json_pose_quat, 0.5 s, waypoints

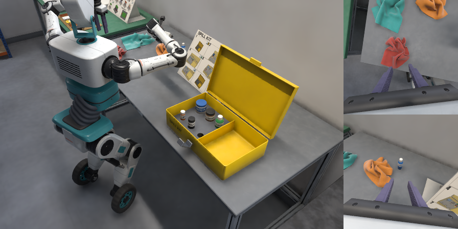R 627 -117 135, 65 -3 -76, -4 -100 1, 50. L 405 266 229, 9 0 -100, -1 -100 0, 56. Base. Camera -745 -1102 994, 62 44 -65, 58 -82 -1
{"right": {"position": [0.627, -0.117, 0.135], "rotation": [0.009, 0.938, -0.017, 0.346], "gripper": 0.050}, "left": {"position": [0.405, 0.266, 0.229], "rotation": [0.000, -0.999, 0.003, -0.045], "gripper": 0.056}, "base": [0.000, 0.000, 0.000]}

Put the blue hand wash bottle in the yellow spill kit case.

{"right": {"position": [0.760, -0.109, 0.081], "rotation": [0.002, 0.924, -0.004, 0.383]}, "left": {"rotation": [0.000, -0.999, 0.003, -0.044]}}
